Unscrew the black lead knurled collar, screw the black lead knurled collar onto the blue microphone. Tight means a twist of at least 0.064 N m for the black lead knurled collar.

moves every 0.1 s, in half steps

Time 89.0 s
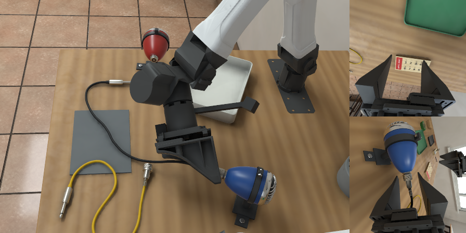C548 R534647346519539410494409460048 L520640278501600501510501401075

R509450504419488532500
R510472506445492520500
R509498504472496505466
R507518502501500494500
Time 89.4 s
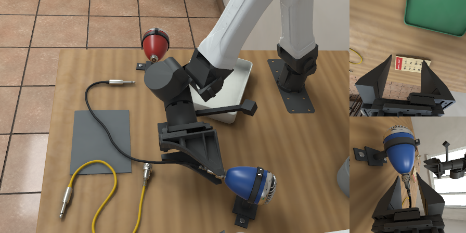C548 R535645347518518403502402482031 L520640278501600501510501401075

R507526502528502487500
R513532511554500478500
R522540523583502467500
R530546538609502459500
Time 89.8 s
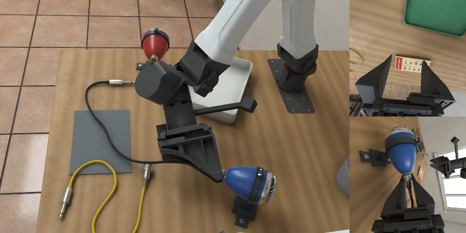C548 R536645347522531408495406467018 L520640278501600501510501401075

R537550551629502454494
R543542564644500450500
R547530573653500446500
R544518571653500444500
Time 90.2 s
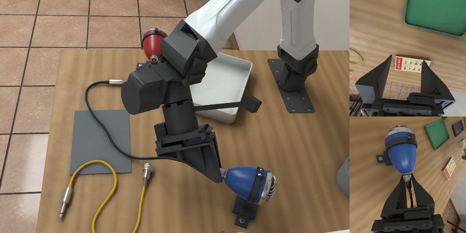C548 R535648347529571436481438424018 L520640278501600501510501401075

R537506565646502448500
R520504540612502460500
R500502510565502478530
R479492481495500505500
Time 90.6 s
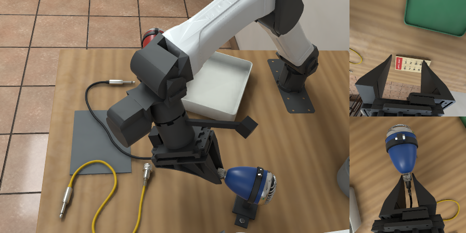C548 R535649348540587472475481405033 L520640278501600501510501401075

R460480454432496531500
R459466452384492549500
R460440456352488561500
R461418460342488568500
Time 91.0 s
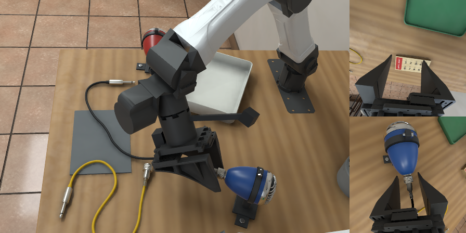C548 R534650347530576442478447418048 L520640278501600501510501401075

R469410465346486567500
R483416473361484563500
R499426486380484554500
R506442499401486543500
